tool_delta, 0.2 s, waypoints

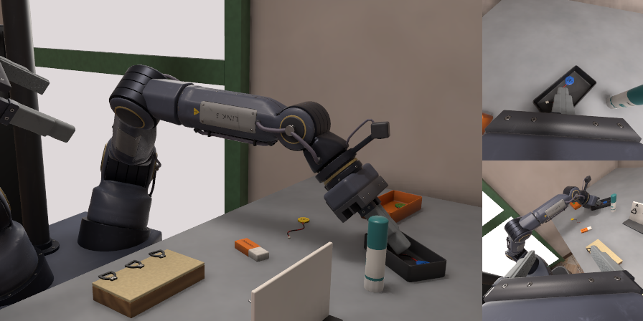R -235 107 670, 64 47 60, 49 35 -80, 110. L 232 316 744, 61 71 -36, -50 0 -87, 0. Camera 340, 0 25 97, 100 -1 0

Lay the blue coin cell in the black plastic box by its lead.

R500500500500500500500 L500500500500500500510
